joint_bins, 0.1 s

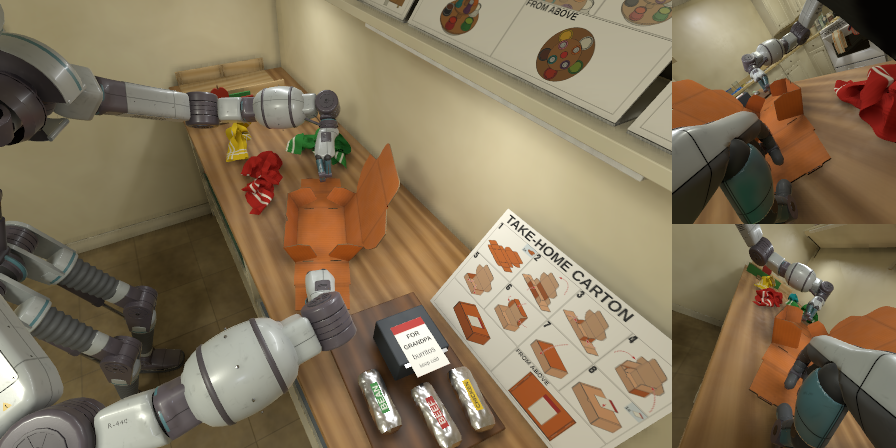R joints 74 43 -48 82 104 -74 -66, 747 -190 873, 0 20 -98, 2 98 20, 12, tips 24 35 133, 26 82 136, 8 54 93. L joints 73 42 -35 66 102 -89 -81, 779 325 872, 0 -21 -98, 2 98 -21, 13, tips 24 -35 133, 26 -82 135, 9 -54 93. Torso joints 462. Base. Camera 748 -696 1659, 5 71 -70, 100 -6 2

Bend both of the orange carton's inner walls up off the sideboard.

128 128 128 128 128 128 128 27 128 128 128 128 128 128 128 128 128 128 128 128 128 128 128 128 28 128 128 128 128 128 128 128 128 128 128 128 128 128
